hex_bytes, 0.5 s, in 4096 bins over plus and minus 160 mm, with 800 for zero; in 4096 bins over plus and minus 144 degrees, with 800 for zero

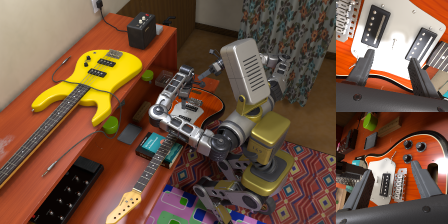R 146 1203 1382, -83 47 -29, 5 60 80, 58. L 57 1240 1221, -2 100 -5, -29 -5 -96, 54. Base. Camera 1368, -2 73 68, 100 3 0

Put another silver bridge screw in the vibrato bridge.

80080080080080080077E7F37FC9637FC7FD807834800800800
